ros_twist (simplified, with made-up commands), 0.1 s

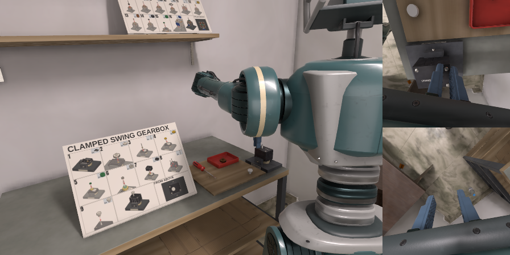R 390 -228 180, -1 0 -100, -2 100 0, 40. L 485 104 102, 1 0 -100, 96 28 1, 13. Base. Camera -549 346 530, 95 6 -30, 5 -100 -6

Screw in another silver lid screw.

right_twist: {linear: {x: 0.000, y: 0.000, z: 0.000}, angular: {x: 0.00, y: 0.00, z: 0.00}}
right_gripper: {position: 0.040}
left_twist: {linear: {x: 0.002, y: 0.002, z: 0.003}, angular: {x: -0.01, y: 0.01, z: -1.68}}
left_gripper: {position: 0.007}
cmd_vel: {linear: {x: 0.000, y: 0.000}, angular: {z: 0.00}}
